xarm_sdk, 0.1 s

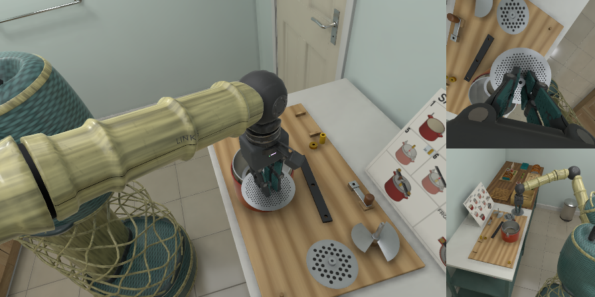R 724 -139 236, 0 0 -100, -82 -57 0, 14. Camera 757 -513 747, -21 67 -72, 98 13 -16
arm.set_servo_cartesian([724.1, -138.9, 235.9, -179.7, -0.1, -55.4])
arm.set_gripper_position(104)

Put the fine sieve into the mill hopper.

arm.set_servo_cartesian([713.3, -75.6, 225.6, -179.7, 0.0, -55.3])
arm.set_gripper_position(0)
